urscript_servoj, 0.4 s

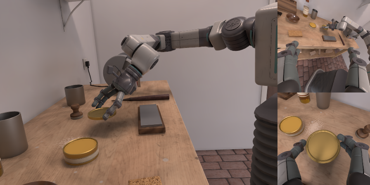R joints 53 88 -44 116 -133 59 -37, 601 -469 953, 71 -25 -65, -27 -96 8, 88, tips 0 -57 145, 12 43 147, -12 53 146. L joints 57 36 -15 121 -88 82 -75, 457 55 1189, 25 -85 -46, -80 -45 40, 126, tips 0 75 145, 12 -74 147, -12 -74 147. Torso joints 206. Camera 921 101 1168, -63 -73 -25, -74 66 -7
servoj([0.9258, 1.5287, -0.7714, 2.0233, -2.3157, 1.0253, -0.6454]) # right
rq_move(78) # right
set_thumb([0.000, -0.057, 0.145]) # right
set_index([0.012, 0.043, 0.147]) # right
set_middle([-0.012, 0.053, 0.146]) # right
servoj([0.9863, 0.6223, -0.2682, 2.1183, -1.5444, 1.4268, -1.3124]) # left
rq_move(0) # left
set_thumb([0.000, 0.075, 0.145]) # left
set_index([0.012, -0.074, 0.147]) # left
set_middle([-0.012, -0.074, 0.147]) # left
set_torso([0.206])

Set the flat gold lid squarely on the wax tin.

servoj([0.9829, 1.2760, -0.7557, 1.9057, -2.3612, 1.0795, -0.8141]) # right
rq_move(107) # right
set_thumb([0.000, -0.051, 0.146]) # right
set_middle([-0.012, 0.045, 0.147]) # right
servoj([0.9859, 0.6230, -0.2668, 2.1211, -1.5437, 1.4268, -1.3107]) # left
